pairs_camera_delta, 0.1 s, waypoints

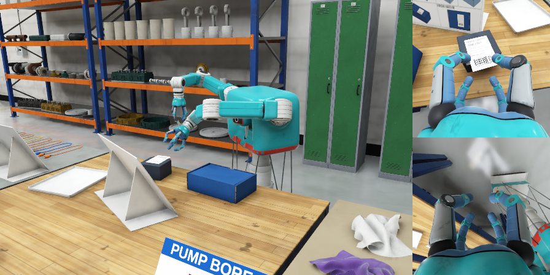R -161 -116 2193, 2 97 26, 85 12 -51, 42, tips 0 -28 123, 28 0 123, 0 28 123, -28 0 123. L -182 38 1855, -57 67 -49, -78 -63 5, 52, tips 0 33 123, 33 0 123, 0 -33 123, -33 0 123. Base. Camera 1454, -2 -96 -26

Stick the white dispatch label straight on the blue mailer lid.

R: position x=+0 y=+0 z=-1 rotation rx=+0.0 ry=-0.1 rz=+0.1 grip=-1 thumb thumb_x=+0 thumb_y=-1 thumb_z=+0 index index_x=+0 index_y=+0 index_z=+0 middle middle_x=+0 middle_y=+0 middle_z=+0 ring ring_x=+0 ring_y=+0 ring_z=+0 | L: position x=-7 y=+28 z=+11 rotation rx=+0.2 ry=+2.8 rz=+1.2 grip=+1 thumb thumb_x=+0 thumb_y=+0 thumb_z=+0 index index_x=+0 index_y=+0 index_z=+0 middle middle_x=+0 middle_y=+0 middle_z=+0 ring ring_x=+0 ring_y=+0 ring_z=+0 | base forward=+1 left=+0 turn_left=+0.0
